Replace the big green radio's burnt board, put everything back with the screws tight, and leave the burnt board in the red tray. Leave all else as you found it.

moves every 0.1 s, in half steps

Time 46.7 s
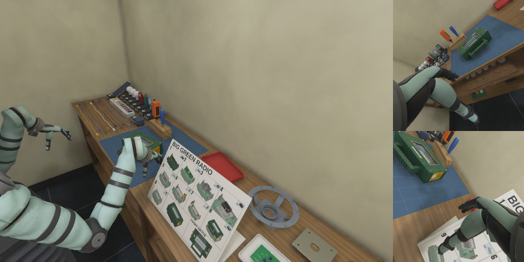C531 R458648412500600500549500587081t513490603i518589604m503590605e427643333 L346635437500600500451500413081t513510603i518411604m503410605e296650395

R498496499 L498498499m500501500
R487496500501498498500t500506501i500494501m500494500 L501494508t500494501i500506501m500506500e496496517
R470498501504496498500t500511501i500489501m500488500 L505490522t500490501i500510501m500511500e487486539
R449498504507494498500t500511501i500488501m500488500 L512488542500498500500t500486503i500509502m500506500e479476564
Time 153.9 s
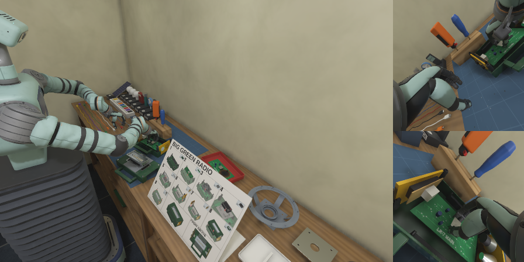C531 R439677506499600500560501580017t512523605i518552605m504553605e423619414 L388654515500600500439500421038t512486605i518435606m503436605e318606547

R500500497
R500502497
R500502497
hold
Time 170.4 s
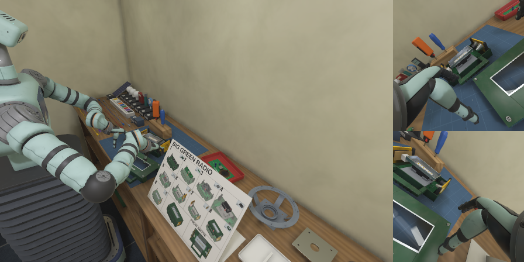C531 R452659446493599511569497572081t513489603i518587605m503590605e433608347 L403660477511599493441501419081t512511603i518415605m503411606e345625523

R515534434501492508500 L504540480e482534474
R507542464500496506500 L500538494e479530482
R499542489 L497530500e479524487
R498530499 L497518503e484518491
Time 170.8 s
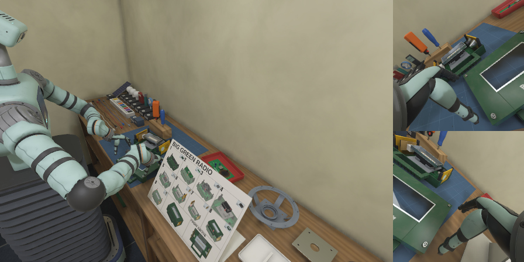C531 R455668434487598512566500575081t513489603i518587605m503590605e430607341 L405669473513599491442500419081t512511603i518415605m503411606e341631518

R499512502 L497508500e488512492
R497502500 Le494508495
hold
hold
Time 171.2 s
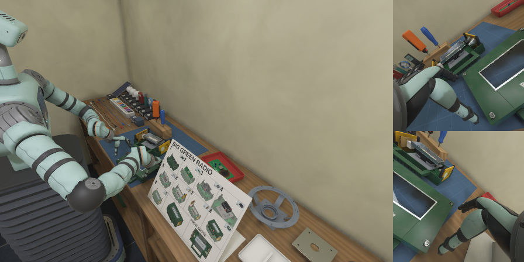C531 R455670434487598512566500575081t513489603i518587605m503590605e429608341 L405670473514599490442500419081t512511603i518414605m503411606e339633517

hold
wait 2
R496498502 L496498502
R496498505
hold
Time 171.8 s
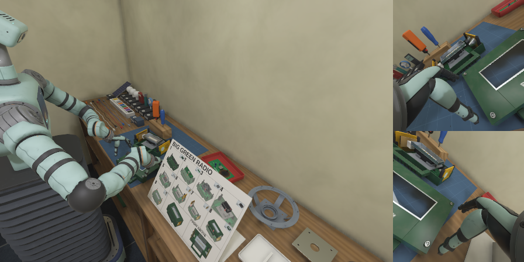C531 R455670434487598512566500575081t513489603i518587605m503590605e429609341 L404670473514599491442500419081t512511603i518414605m503411606e339633517

hold
hold
Lt501502499i500495498m500495499
hold
Li500495498
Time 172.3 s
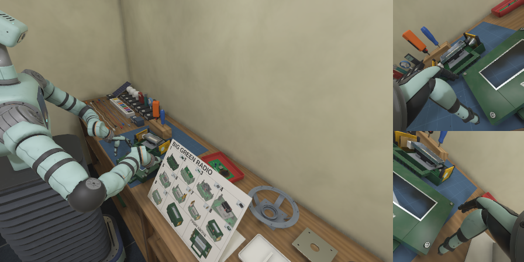C531 R455670434487598512566500575081t513489603i518587605m503590605e430609342 L404670473514599490442500419081t513512602i518413605m503407605e339633517

Lt500501500i500495498m500499500
Lt500500501i500495498
hold
Lt499500500
Lt500501500
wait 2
Rt500498500i500506498m500504500
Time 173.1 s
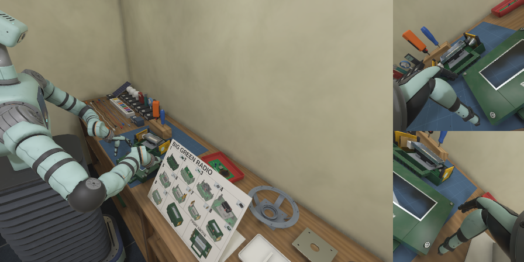C531 R455670434487598512566500575081t513489603i518587605m503590605e430609342 L404670473514599490442500419081t513513602i518410604m503406605e339633517

hold
hold
hold
hold
hold
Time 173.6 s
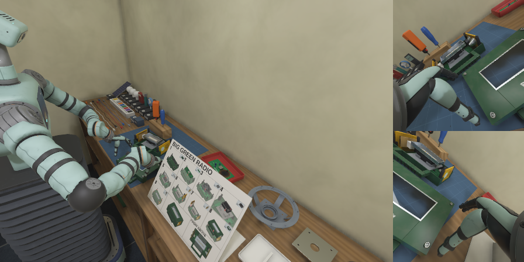C531 R455670434487598512566500575081t513488602i518592603m503593605e430609342 L404670473514599490442500419081t513513602i518410604m503406605e339633517

hold
hold
hold
hold
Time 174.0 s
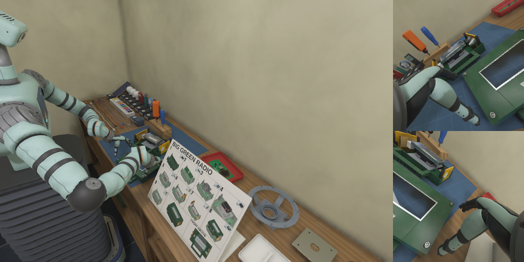C531 R455670434487598512566500575081t513488602i518592603m503593605e430609342 L404670473514599490442500419081t513513602i518410604m503406605e339633517

R495508503500498500500 L497510503498498499500e491508495
R495522506 L499524504498496499500e484516489
R496532505498498499500 L499532502
R495534503 L500534500
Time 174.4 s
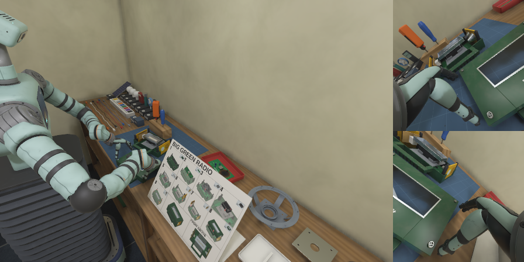C531 R454676435487599511565500576081t513488602i518592603m503593605e429611343 L405676474514599490443500418081t513513602i518410604m503406605e337636516

R492522503 L503522497
R490506505 L504506495
R489498507 L505500494
R488496508 L507498492
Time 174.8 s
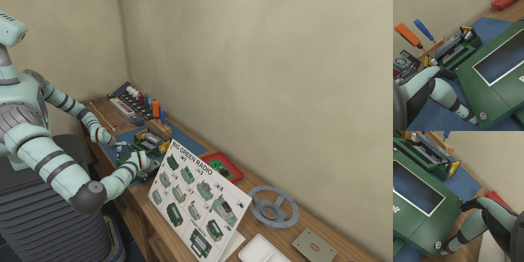C531 R453678436487599511565500576081t512488602i517592603m503593605e428614344 L406679472514599490443500418081t512513602i518410604m503406605e338636514

R489498507t501500500 L505496494
R489498507t504502501i502501499 L505496494i502496499
Rt508505502i504502499 Lt505500500i504496498
Rt511508503i507502499 Lt509499501i507496499
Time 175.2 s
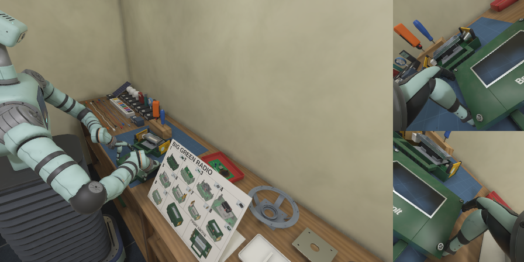C531 R452678437487599511565500576081t509488602i515592603m503593605e428615345 L407679472514599490444500417081t509512602i515408603m503406605e339636513

Rt515510503i510504498 Lt513498501i507494498
Rt517509502i512505497 Lt514497502i506498500
R491496508t519509501i513506496 L504494498t516497501i506500500
R489488509 L504486498
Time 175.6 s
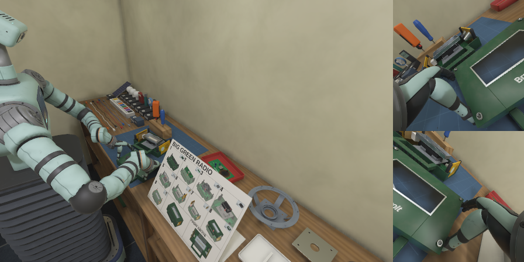C531 R453678436487599510565501576081t513493604i521596601m503593605e428615345 L407678472514599490443500418081t511510603i516406602m503406605e338636514

R488476508 L503476497
R488458508t499491498i496494503 L502460494
R487440510t498486495i495492504 L504440493
R487422510 L504422495e499516470
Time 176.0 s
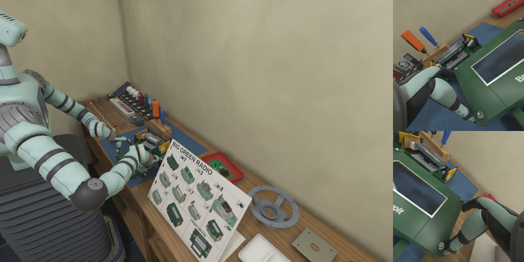C531 R452671437488599510565500576081t509490603i515594602m503593605e429611343 L407671472514598490443500418081t512510603i518406602m503406605e338637513

R490412515t506494498i501496502 L503412505e497520466
R497424540t513502501 L508424533e501502496
R502446568t516506502 L513446561
R507470590 L519470582t500503499i499504502
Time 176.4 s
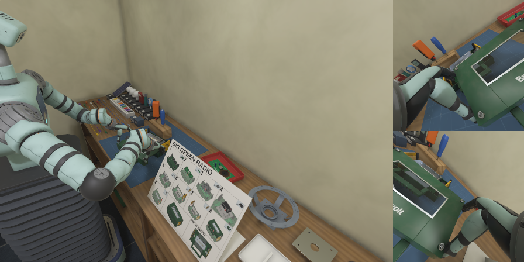C531 R454656444488599511565500576081t508487601i513592603m503593605e435605348 L408656479514599490443500418081t513510603i519406602m503406605e337637513

R508486599 L520488591t500504499
R508492602 L518496592t502505498e485454569
R508494599t511502501 L517496591500500497500t507505499i504504502e482454567
R509494597t514502500 L515494590t512505499i506503502e480458557
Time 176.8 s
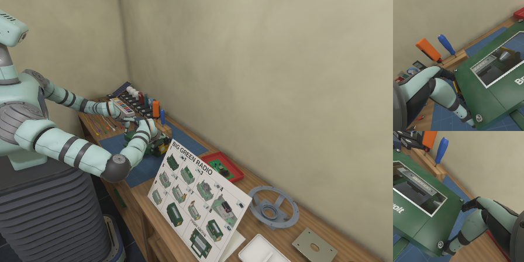C531 R458655467486599510564501577081t510489602i514591603m503593605e439609368 L413655502514598490443500418081t509513602i514409603m503406605e333628527

R510492596t517502500 L517494588t516503499i506502501e479462546
R509492594t521502499i502500500 L518494587e483462538
R507496587t522502499 L516498577
R501506564504504498500 L513508553t502496502i504496498
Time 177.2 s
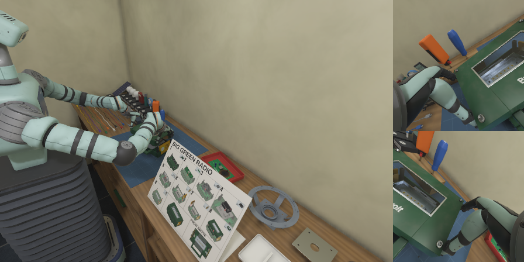C531 R461655483487599509564501577081t512488602i515590604m503593605e439609388 L416655519514598490443500418081t512515601i516411604m503406605e328621536

R496516539 L509516526t503496502i506496499
R494514519 L506514505t506496502i506496499
R493506508 L502508494t510499501i507496498
Lt511500501
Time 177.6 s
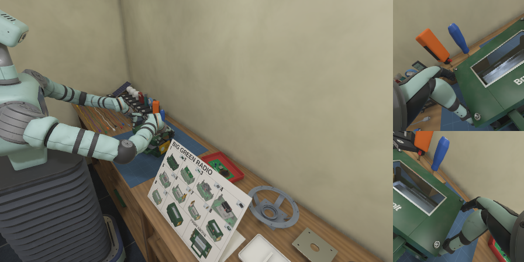C531 R462658488488599511564499577081t515487602i515588604m503593605e437610392 L417659524515598490443500418081t508510603i517405602m503406605e327620537

R490498505 Li507498499
hold
hold
hold
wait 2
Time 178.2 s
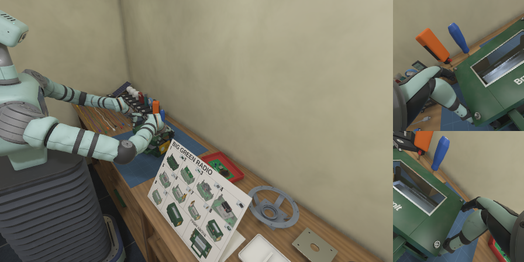C531 R462659488488599511564499577081t515487602i515589604m503593605e437611392 L417659524515598490443500418081t508509603i518404601m503406605e327620537

R493498505499502502500 L502498489
R495500503497500503500 L503500484499498502500
R496502502499500504500 L503502481
R495500503499502504500 L503502484497498500500
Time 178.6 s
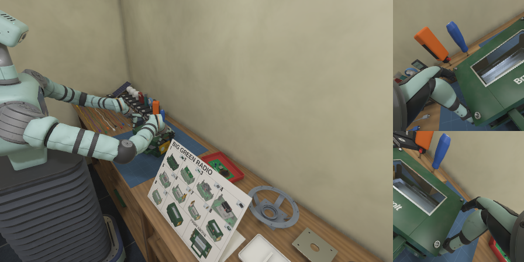C531 R462660488487599510563501578081t515487602i515589604m503593605e437610392 L417660523514598489444499417081t509509603i518404601m503406605e328621536

R492498503
hold
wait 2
L502496489
R492496503500502503500
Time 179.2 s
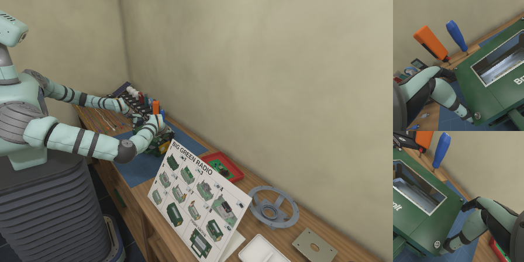C531 R463660487487599509563501578081t515487602i515589604m503593605e437610393 L417660522513598489445498416081t509509603i518404601m503406605e328622536

L500494487500500500500
hold
hold
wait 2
L502498491
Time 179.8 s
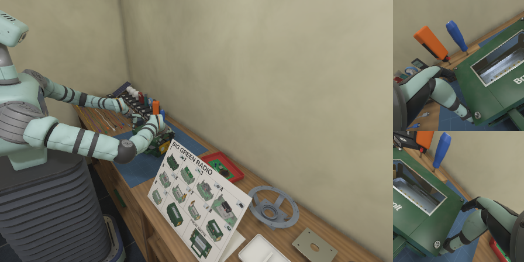C531 R463660487486599509562502578081t515487602i515589604m503593605e437610392 L416660522513598489445498416081t509509603i519404601m503406605e328622536

R490496505500502503500 L502500491500500500500
R490498505 L501500490
R490500505 L502502491
R490502505 L502504491
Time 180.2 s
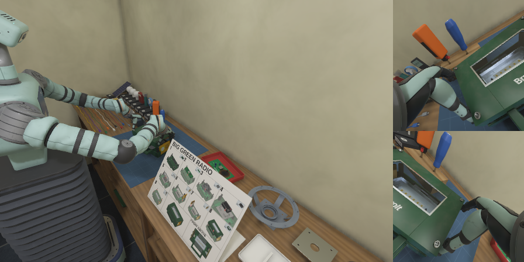C531 R462661487485599509562502579081t515487602i515589604m503593605e437611393 L416661522513599489446497416081t509509603i519404601m503406605e328622535

R492504506 L502502491
R492504506 L502502491
R490502505 L502502491
hold
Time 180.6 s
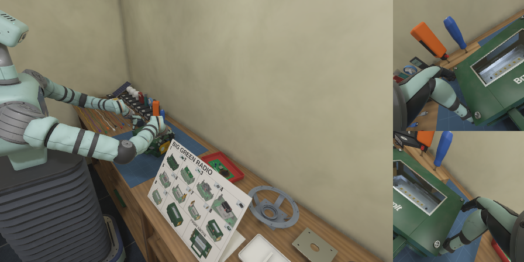C531 R462662487485599509562502579081t515487602i515590604m503593605e437611393 L416662522513599489446497416081t509508604i519403601m503406605e328623535

hold
L502496491
hold
R490498505
R490504505 L504502493
R490510505499504502500 L504510493
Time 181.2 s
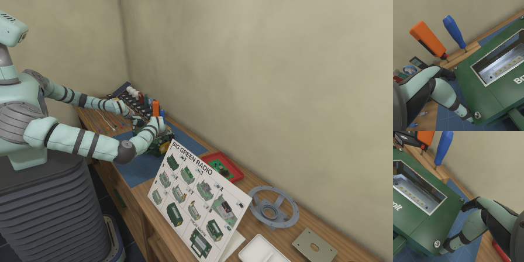C531 R462663487485599508562502579081t515487602i515590604m503593605e437612393 L416664522513599489446498416081t509508604i519403601m503406605e328623535

R489516507 L502514491497500500500
R491518508 L501516493
R491514508 L502514491
R490506505 L502508491500502500500
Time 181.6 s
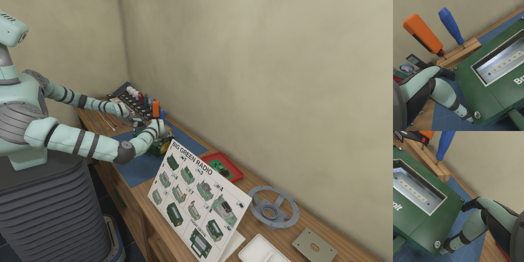C531 R462668487485599508562503579081t515487602i515590604m503593605e435613394 L416668522512599488446496416081t509508604i519403601m503406605e327624534

R489500507
hold
hold
hold
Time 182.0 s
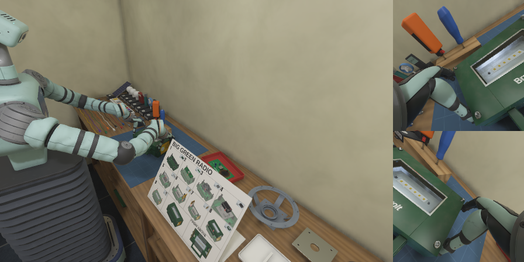C531 R462668487485599508562503579081t515487602i515590604m503593605e435613394 L416668522512599488446496416081t509508604i519403601m503406605e327624534

R489492507 L502494491
R490488505 L502490491
R492486506 L502488491
R492486506 L502488491
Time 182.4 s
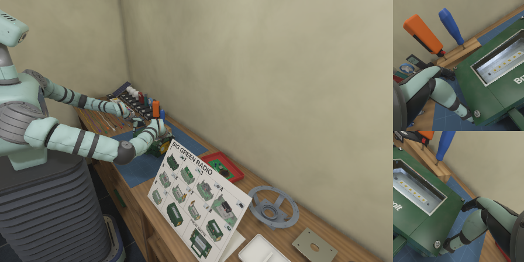C531 R462667487485599508562503579081t515487602i515590604m503593605e435613394 L416667522512599488446496416081t509508604i519403601m503406605e327624534

L502490491498500499500
hold
hold
R492496506 L504500493
R490498505 L504504493
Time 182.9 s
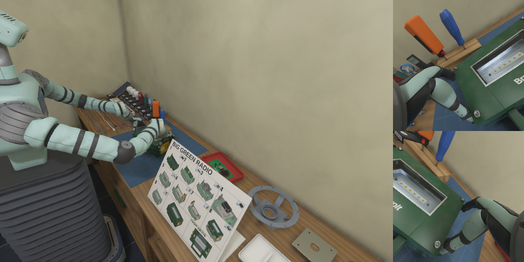C531 R462667487485599508562503579081t515487602i515590604m503593605e436613394 L416666522512598488446496416081t509508604i519403601m503406605e327624534

R490502505 L502504491
R492502506499502502500 L502504491
hold
hold
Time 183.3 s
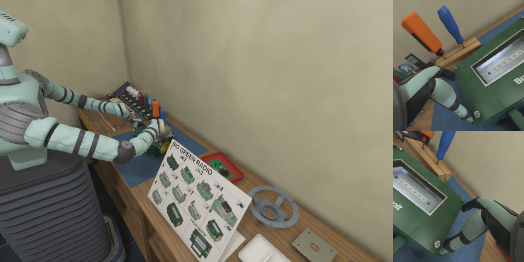C531 R462668487485599507561504579081t515487602i515590604m503593605e435613395 L416668522512598488446496416081t509508603i519404601m503406605e327624534

R490496505502504501500
hold
hold
R490498505 L503500490
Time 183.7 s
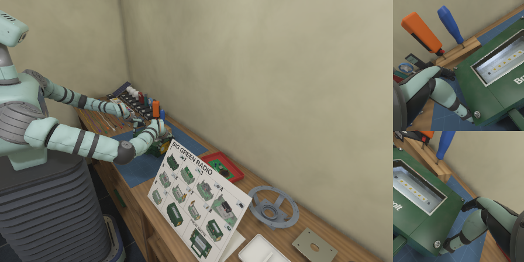C531 R462668487485599507562504579081t515487602i515590604m503593605e435613395 L416668522512598488446496416081t509508603i519404601m503406605e327624534

R490502505 L503502490
R490502505 L502502491
R490500505 L502502491
hold
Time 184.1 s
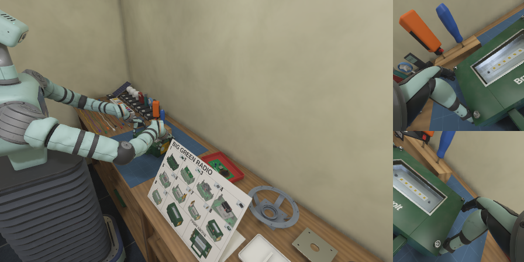C531 R462669487485599507562504579081t515487602i515590604m503593605e435614395 L416669522512598488446496416081t509508603i519403601m503406605e327625533

R492498506
hold
hold
R496494502504506498500t509505501i503497501m500493500 L497498503503504497500t504495501i499510504m500507500
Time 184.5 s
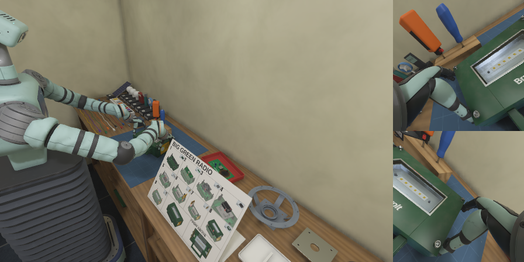C531 R462669487485599507562503578081t515487602i515589604m503593605e435614395 L416669522513598488446497416081t509508603i519404601m503406605e327625533

R500492497508510497500t498515503i503492502m500488500 L494496513505508494500t504493501i499515504m500513500
R505488494t497519503i502487501m500486500 L488490514i498516503m500514500e487486515
R508482494m500488500 L485484511t501498500i499505501m500501500
R508470494t499510500m500488500 L489470509t501481501i499508501m500504501
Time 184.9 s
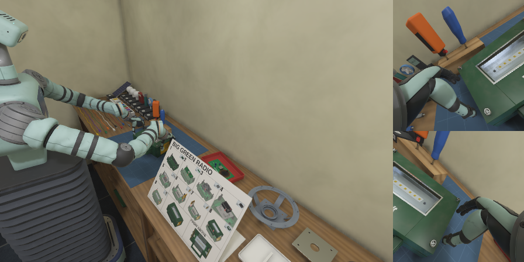C531 R464667486487598511565500576061t513504605i517576606m503579605e435614392 L414668525515598489443500418070t513502604i517420606m503419605e324622536

R504458495t500508500i500494499m500488500 L493458505502500501500t500498500i500498499m500503500
R501454496t500510500i500489500m500488500 L499454502503504503500t500497500i501500500m500502500
R498456496501500498500t500503500i500488500m500495500 L503452503503506503500t501484499i500511500m500507500
R486450498501500496500t500503500i500495500m500495500 L508440507505510504500t500504499i500501499m500501500
